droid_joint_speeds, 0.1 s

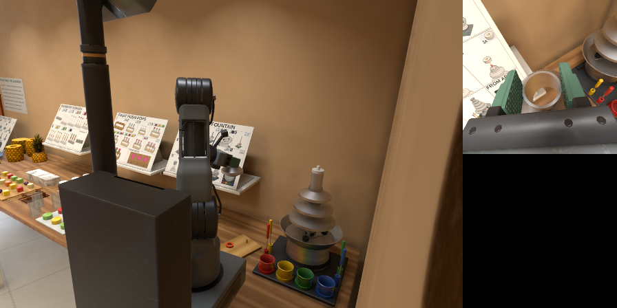R joints -34 14 123 -93 59 -47, 513 113 374, 80 -49 -35, -52 -85 1, 50. Torso joints 580. Base. Camera -481 -359 727, 86 42 -28, 44 -90 4

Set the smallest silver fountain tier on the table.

[-0.60, 0.21, 0.17, -0.12, 0.12, 0.43, 0.57, 0.000, 0.000, 0.000, 0.00]
